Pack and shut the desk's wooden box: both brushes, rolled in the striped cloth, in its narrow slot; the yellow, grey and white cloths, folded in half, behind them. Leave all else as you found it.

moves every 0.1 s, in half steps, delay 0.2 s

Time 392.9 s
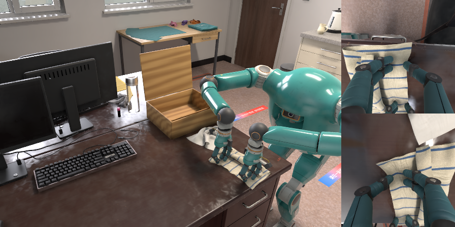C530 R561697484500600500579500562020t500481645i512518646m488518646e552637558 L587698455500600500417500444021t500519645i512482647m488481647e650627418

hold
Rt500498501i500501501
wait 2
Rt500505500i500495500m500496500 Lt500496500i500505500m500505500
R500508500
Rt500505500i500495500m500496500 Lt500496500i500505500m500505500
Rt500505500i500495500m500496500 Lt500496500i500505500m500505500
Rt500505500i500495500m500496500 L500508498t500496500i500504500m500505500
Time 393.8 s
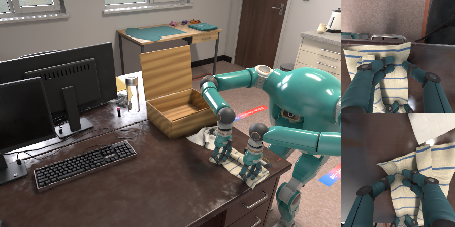C530 R561697484500600500579500562013t500485645i512515647m488515646e552637558 L587698455500600500417500444014t500516645i512485646m488485647e650627418

Ri500495500m500496500 Lt500496500i500504500m500505500
Rt500504500i500495500m500496500 Lt500496500i500504500m500505500
Rt500505500i500494500m500496500 Lt500496500i500504500m500505500
Ri500494500m500496500 Lt500496500i500504500m500505500
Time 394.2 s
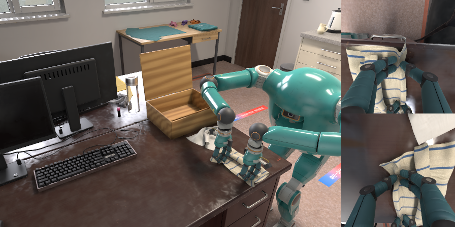C530 R561697484500600500579500562005t500489645i512511647m488511646e552637558 L587698455500600500417500444005t500512645i512490646m488490647e650627418

Rt500504500i500495500m500496500 Lt500496500i500504500m500505500
Rt500499500i500494500m500495500 Lt500496500i500504500m500505500
R500508500t500500499i500494500m500494500 Lt500496500i500504500m500505500
Ri500498499m500494499 Lt500501500i500505500m500503500
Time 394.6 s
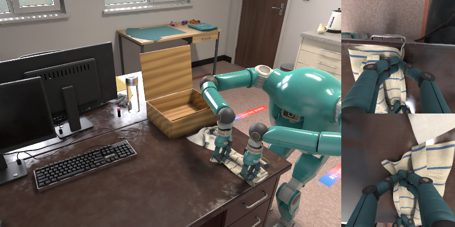C530 R561697484500600500579500562000t500492646i512507647m488508647e552637557 L587698455500600500417500444000t500508645i512494646m488494647e650627418

R498508500m500493499 Lt500495498i500504498m500505498
Rt500511495i500491496m500492496 L502508498t500484492i500512494m500513494
Rt500521489i500483492m500485492 Lt500474485i500519489m500520489
Rt500530482i500476487m500478487 Lt500471482i500522488m500523487
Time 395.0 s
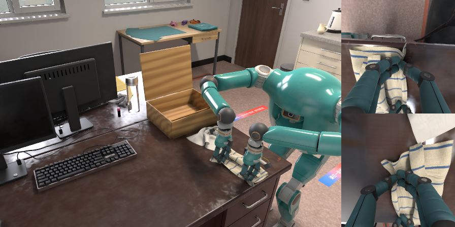C530 R561697484500600500578500562000t500490646i512505647m488504647e552637557 L587698455500600500417500444000t500508646i512496647m488496647e650627418

Rt500529482 Lt500476484i500518490
L502508498i500517490
Lt500478485m500518489
hold
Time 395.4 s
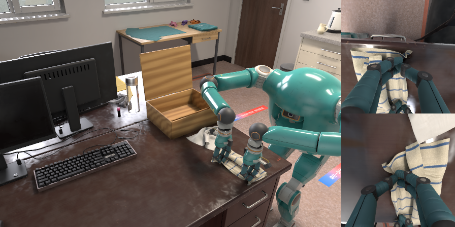C530 R561697484500600500578500562000t500491645i512502646m488504647e552637557 L586698455500600501417500445000t500502643i512502644m488501645e650627418

hold
R498504502 L503502497
R498498502 L505496497
R499492504 L508490498
R501484506t500527483i500484490m500479488 L508484500
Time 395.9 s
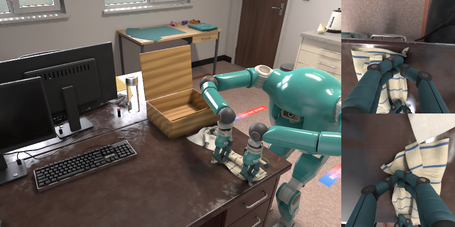C530 R561697484500600500578500562000t500492645i512500646m488504646e552637557 L587698455500600500417500445000t500500642i512503643m488501645e650627418

R504478509 L511478502
R507478513i500490493m500478488 L513476503
R511478514 L518478506498500498500
R514478515 L522480507
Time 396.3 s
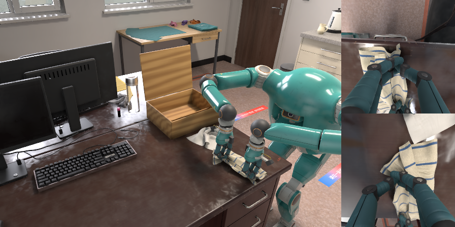C530 R562693485501600500578500562000t500494644i512492642m488505646e552635558 L588693456500600501417500445000t500500642i512503643m488501645e651625418

R517482519 L523482509
R519486522 L525486511
R519490522 L525494511
R519496522 L525498511
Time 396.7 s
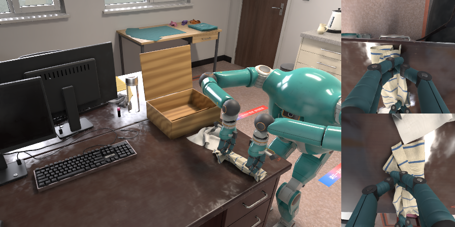C530 R567689488501600500578500562000t500494644i512492642m488505646e551633560 L592689458500600500416500445000t500500642i512503643m488501645e653622417

R519500522 L527500510
R519502522 L527502510
R517502521 L525502511
R515502519 L523504509
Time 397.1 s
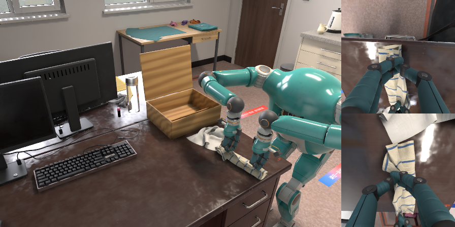C530 R572688492500600500578500562000t500494644i512492642m488505646e550632563 L597688462500600500416500445000t500500642i512503643m488501645e655621416

R510502516 L519504504
R507502511 L515502501
R502502508
Re499494504
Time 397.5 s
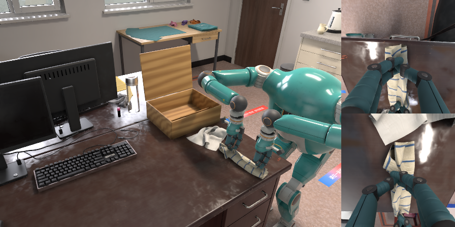C530 R575688495500600500578500562000t500494644i512492642m488505646e550633564 L601689464500600500416500445000t500500642i512503643m488501645e656621416

hold
hold
hold
R497500507500502502500 L505502497
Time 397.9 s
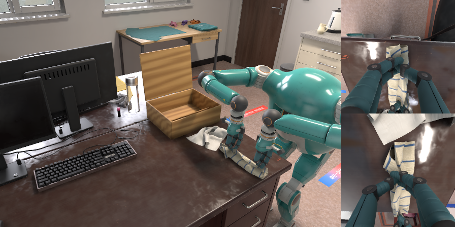C530 R576688495501600500578500562000t500494644i512492642m488505646e550632564 L601689465500600500416500445000t500500642i512503643m488501645e656621415

R502502508500504502500 L508504498
R506502509502504500500 L511504502
R509502512502504500500 L515504503e504496499
R513504513502506502500 L515504505e504494499
R516506515502508502500 L518506508e504494499
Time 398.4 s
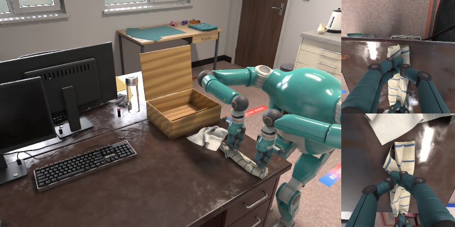C530 R577688496500600500579500561000t500494644i512492642m488505646e550632565 L602689465500600500416500445000t500500642i512503643m488501645e656621415

R516506517502506500500 L518506508e505500497
R516506517500506500500 L518506508e505500497
R516506515500506500500 L518506508
R516506515 L518506508
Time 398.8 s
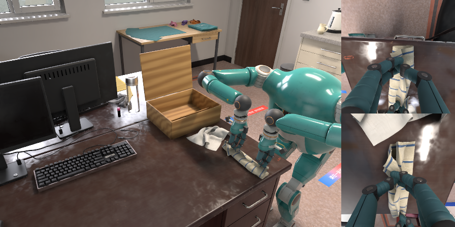C530 R581689498500600500582500558000t500494644i512492642m488505646e550632565 L605690468500600500416500445000t500500642i512503643m488501645e657621415

R516506515 L518506508
R516508515 L518506508
R516510515 L518508508
R516510515 L518510506
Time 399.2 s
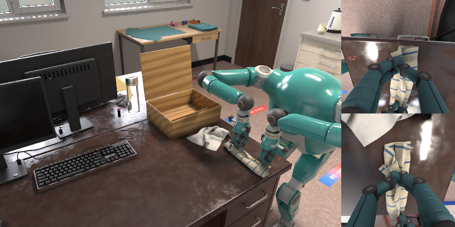C530 R585690501500600500583500556000t500494644i512492642m488505646e550633566 L608691470500600500417500445000t500500642i512503643m488501645e657621415

R516510515 L516510507
R516512515 L516512507
R511512512 L515512505
R509512510 L513512503
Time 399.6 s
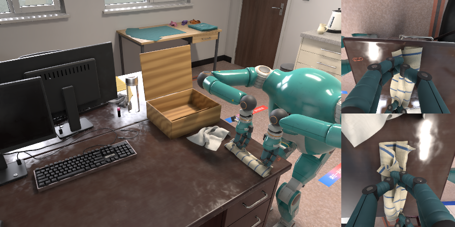C530 R589692503500600500583500556000t500494644i512492642m488505646e549634566 L612692472500600500417500445000t500500642i512503643m488501645e658621415

R506510509 L511510502
R504508507 L506508501
R501508506 L504506499
R499508506
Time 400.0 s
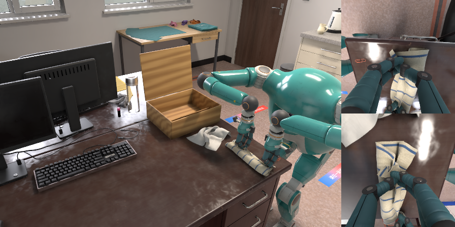C530 R591693505500600499583500555000t500494644i512492642m488505646e549635566 L614695474500600500417500445000t500500642i512503643m488501645e658622415

hold
hold
hold
R498504502 L498494498
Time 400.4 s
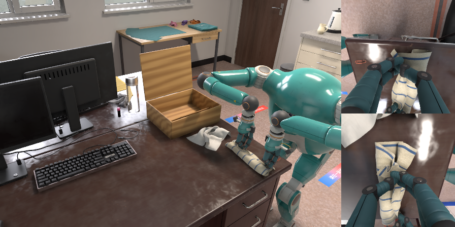C530 R591694505500600500583500555000t500495644i512492642m488505646e549635566 L614695474500600499417500445000t500499642i512503643m488503644e658623415

R496498501 L495490497
R493490497 L491484496
R491480496 L488478492
R488472492 L486472491
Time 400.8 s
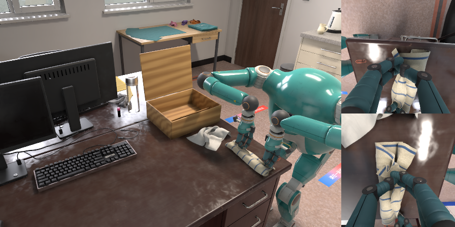C530 R591693505500600500583500555000t500495644i512492642m488505646e549635566 L614694473501600499417500445000t500499642i512503643m488503644e658622415

R486470491e502476500 L484470491
R486468491 L481468490
R485468489 L481468488
R483470489 L480470486
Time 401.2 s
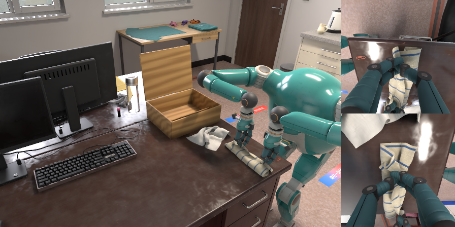C530 R589688504500600500583500555000t500495644i512492642m488505646e549631567 L611688471501600499417500445000t500499642i512503643m488503644e658620415

R481472488 L480470486
R480472486 L478470486t500492496i500505498m500505497
R480470486 L478472486
R480470486 L480472486t500495497i500502499m500502498
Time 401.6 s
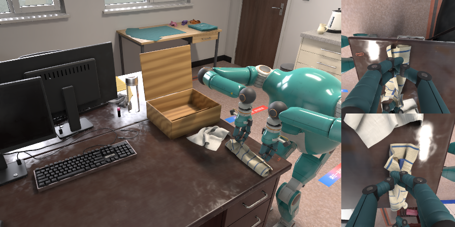C530 R585681501500600500583500555000t500495644i512492642m488505646e550628566 L607682469501600500417500445000t500499642i512503643m488503644e658617416

R480472486 L481470488t500500499i500499500m500499500
R483470488 L483470488t500502500i500497501m500497501
R486470491 L485470489t500504501i500496501m500496501
R488468492 L488468492t500504501m500496501e501484504
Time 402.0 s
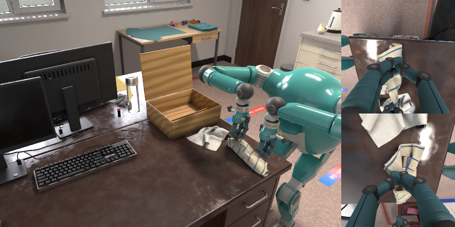C530 R580675498500600500583500555000t500495644i512492642m488505646e550625565 L602675466501600500417500445000t500501643i512501645m488501645e658615416

R490466494 L488466494i500496501e501478506
R490466494 L491464496t500504501i500496502m500496502
R490466494 L492464494t500505501i500495502
R493464495 L493464495m500495502
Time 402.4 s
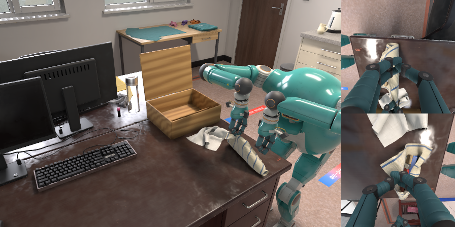C530 R578667497500600500583500555000t500495644i512492642m488505646e551622564 L599668464500600500417500445000t500501642i512500644m488500645e658611418

R495462495 L493462495
R495462495e507474496 L495462497t500505502
R495464497e507474496 L497462497i500494503m500494502
R496464499500500502500e509466502 L498462498500500502500t500506501
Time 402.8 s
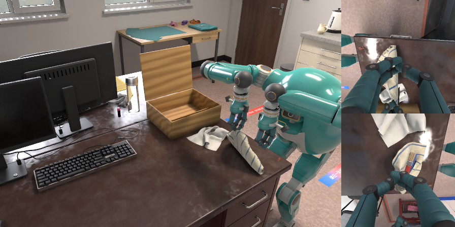C530 R576659495500600500583500555000t500495644i512492642m488505646e552618563 L597660463501600500417500445000t500502641i512500644m488500645e657608419

R498462500499500504500e510462506 L498462500499500504500
R500462500495500507500e510462508 L500462500495500507500i500494502m500494502
R502462502494500510500e508472506 L502462500494500508500t500506502m500493503
R502462502494500510500e507478505 L502464500494500510500i500496501
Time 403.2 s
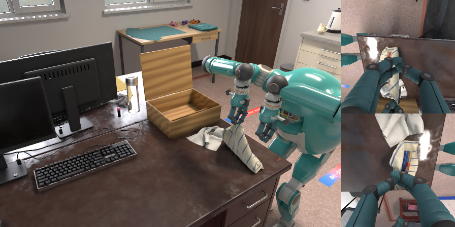C530 R575651495499600500583501555000t500496644i512492642m488505646e554611563 L597651462499600499417499445000t500503641i512499645m488500644e658605420

R500464500494500510500e507478505 L500464502494500510500t500497499i500503499m500502499
R500464500492500510500e508476506 L500462502492500510500t500485493i500513494m500512494
R502462500492500510500e510470510 L500460502492500510500t500505503i500499501m500499501
R500462502494500510500e515460513 L502462500494500510500t500507504
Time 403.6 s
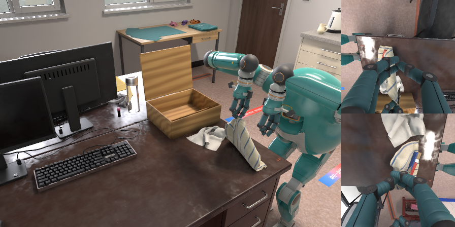C530 R575643495492600495583509555000t500496644i512492642m488505646e556605565 L597643462492600495417491445000t500508642i512494647m488494647e660600421

R500462502494500510500e515464511 L502464500494500510500m500496502
R502466500494500510500 L502466500494500510500t500502501m500499500
R502472500495500507500 L500472500495500507500t500499501i500501500
R500478500497500505500 L500480500497500505500
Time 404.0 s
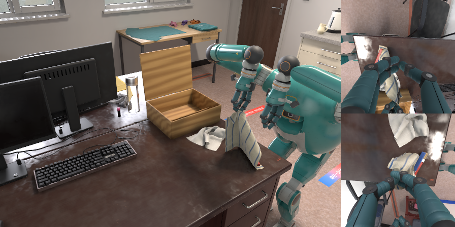C530 R575635495484598490582519554000t500496644i512492642m488505646e559597567 L597634462485598489418481446000t500510644i512494647m488494647e662596422

R500486500497500505500 L500486502497500505500t500498501m500501500
Lt500497500
R500498500 Lt500491495i500508496m500508496
Lt500481489i500516492m500517492
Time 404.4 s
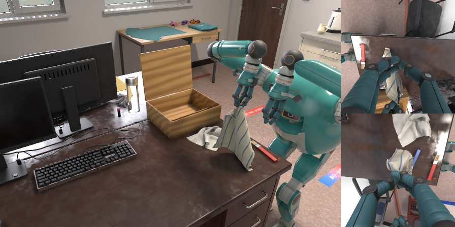C530 R575630495480597487581524554000t500496644i512492642m488505646e560595568 L597630462480597486419476446000t500509645i512495647m488494647e663594423

Lt500475483i500522487m500522487
Lt500482490i500515492m500515492
Lt500490494i500509495m500509495
Lt500497498i500504498m500504498
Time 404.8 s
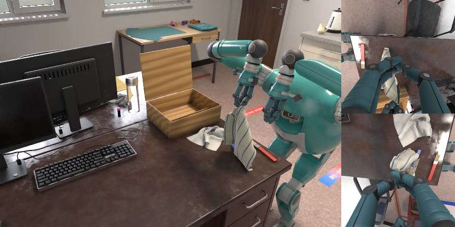C530 R575630495479597487581525554000t500496644i512492642m488505646e560595568 L597629462480597486419475446000t500503642i512499645m488500645e663594423

Lt500503501i500499501m500499501
Lt500504501i500497501m500497501
hold
hold
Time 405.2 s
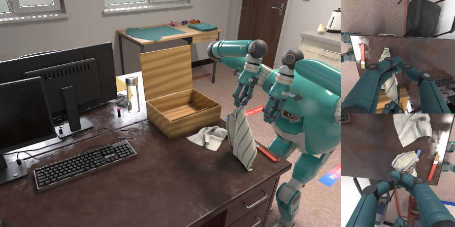C530 R575630495479597487581525554000t500496644i512492642m488505646e560595568 L597629462480597486419475446000t500505643i512499645m488499645e663594423

Li500499500
hold
hold
Lt500489495i500509496m500509496
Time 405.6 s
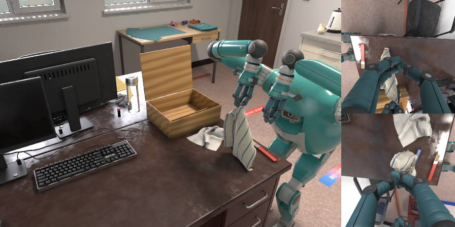C530 R575630495479597487581525554000t500496644i512492642m488505646e560595568 L597630462480597486419475446000t500507643i512497646m488497646e663594423

Lt500480488i500517491m500517491
Lt500479488i500517491m500517491
Lt500487493i500511494m500511494
Lt500494497i500505497m500505497
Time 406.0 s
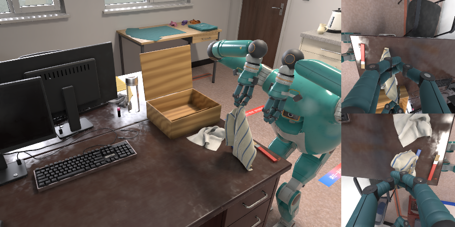C530 R575630495479597487581525554000t500496644i512492642m488505646e560595568 L597630462480597486419475446000t500504642i512499645m488499645e663594423

Lt500501500i500501500m500501500
R500496500 L501500496502500502500t500505501i500497501m500497501
R501492496 L502500491505500503500t500504501
R504484491 L505500485507500505500t500503501i500497501m500497501
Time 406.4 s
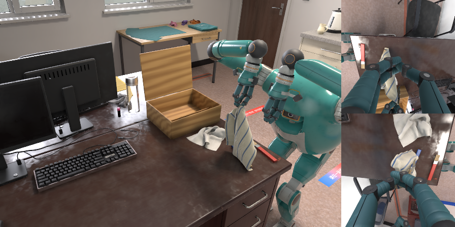C530 R575630495479597487581525554000t500496644i512492642m488505646e560595568 L597630462480597486419475446000t500504642i512498645m488498645e663594423

R506476488 L507502478512500508500t500505501i500495501m500495501
R505470487 L508502473517500511500t500510502i500489501m500489501
R505468485 L507504470520500514500t500509502i500488501m500488501
R502468483 L505506470522500516500t500509501i500489500m500489500
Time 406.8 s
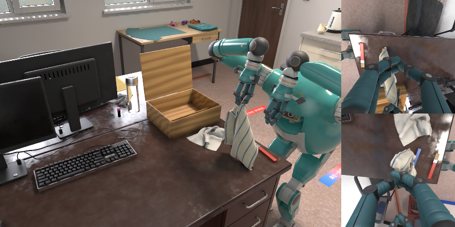C530 R576626493479597487581525554000t500496644i512492642m488505646e561594566 L598630459476597492420476445000t500508643i512495646m488495646e667597420

R501468485 L504506472522500516500i500493500m500493500
R497472488 L499508478522500514500t500507500i500493500m500493500
R496478491 L496508484523500513500
R492482494e509488496 L493510487523500513500t500505500i500494500m500494500
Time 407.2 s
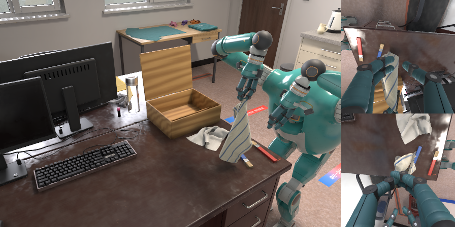C530 R577619490479597487581524554000t500496644i512492642m488505646e564591562 L599631453465594507423476441019t500519645i512483647m488483647e679603414

R490484494 L491512490523500511500t500503501
R488486494 L490516492525502509500t500504501i500495500m500495500
R486488493 L487518495525502509500
R482488492 L485520495525500511500t500505500i500495500m500495500
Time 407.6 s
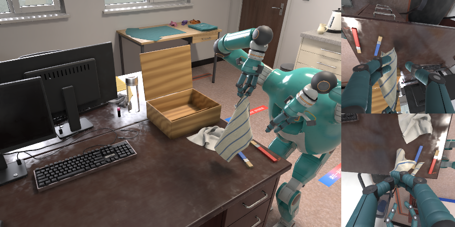C530 R575615488479597487581525554000t500496644i512492642m488505646e566588560 L597633451457587523425480437031t500525645i512477647m488477647e687608410

R480488492 L485522497525500511500
R478490493 L483526498527502508500t500505500i500495500m500495500e517520494
R475490491 L480528501527502508500t500504500e509516496
R472492492 L478528503525500509500t500505500i500495500m500495500e505522495
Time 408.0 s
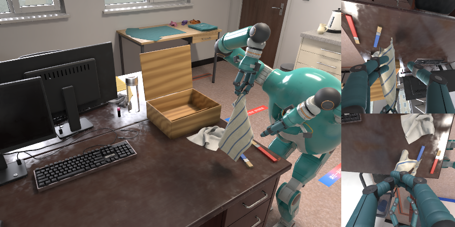C530 R571612487480597487581525554000t500496644i512492642m488505646e567588559 L594637450451578539426486434041t500530646i512472647m488472647e692613409

R470494493 L477532507525500509500t500504500i500496500m500496500e501526494
R470496493 L477532509523500509500t500505500i500495500m500495500
R472496494 L477528509520500508500
R477498497 L479522509516502507500t500503500i500497500m500497500
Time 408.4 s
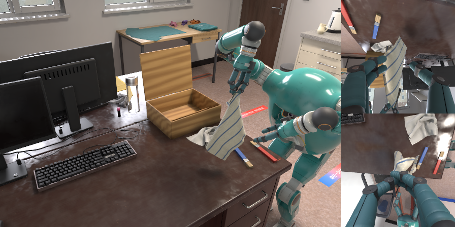C530 R565610485480597487581524554000t500496644i512492642m488505646e568588557 L589643451447565554426495433051t500535646i512467647m488467647e693618407

R483500498 L485516507511500504500i500498500
R489500498 L493510504507500503500
L497504503m500499500
hold
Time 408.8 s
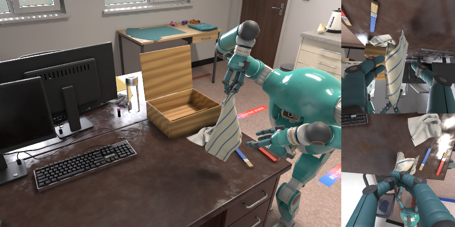C530 R560610484480597487581524554000t500496644i512492642m488505646e567589556 L585648453444555561426500433058t500538646i512463647m488463647e691623407

hold
hold
hold
hold
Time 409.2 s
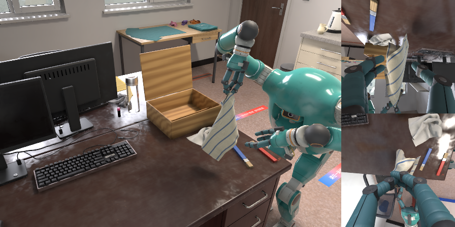C530 R560610484479597487581525554000t500496644i512492642m488505646e567589556 L584648454444554562426500433059t500539646i512463647m488463647e691623406

hold
hold
hold
hold
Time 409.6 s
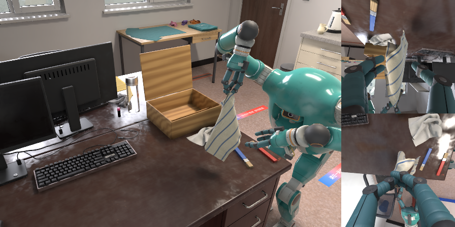C530 R560610484479597486581525554000t500496644i512492642m488505646e567589556 L584648454444554562426500433059t500539646i512463647m488463647e691623406

hold
hold
hold
hold
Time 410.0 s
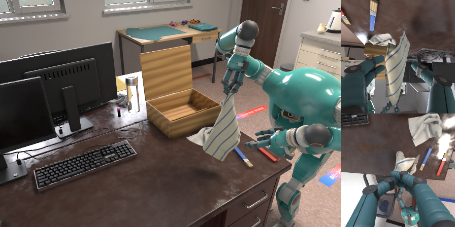C530 R560609484479597486581525554000t500496644i512492642m488505646e567589556 L584648454444554562426500433059t500539646i512463647m488463647e691623406

hold
hold
hold
hold
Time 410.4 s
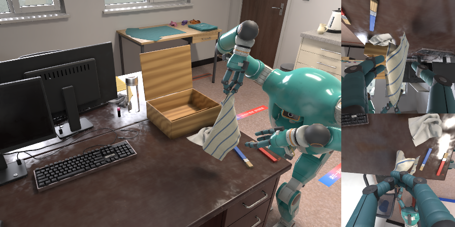C530 R560609484479597486581525554000t500496644i512492642m488505646e567589556 L584648454444554562426500433059t500539646i512463647m488463647e691623406

hold
hold
hold
hold
